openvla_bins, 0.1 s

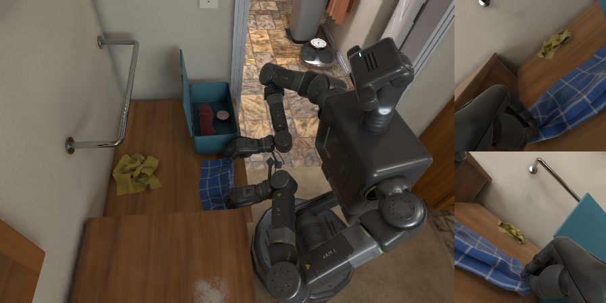R 12 30 1202, -62 47 62, -78 -35 -52, 0, tips 9 47 123, 21 51 126, 4 52 127, -12 47 122, -28 49 109. L 20 190 1079, -32 59 74, 95 16 28, 0, tips 14 -39 125, 17 -53 126, 2 -48 126, -13 -47 121, -28 -49 109. Base. Camera 1021, 3 -60 -80

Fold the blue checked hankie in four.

132 129 130 127 126 129 0 128 128 128 128 128 128 128 128 128 128 128 128 128 128 128 132 130 130 126 127 129 0 128 128 128 128 128 128 128 128 128 128 128 128 128 128 128 128 128 128
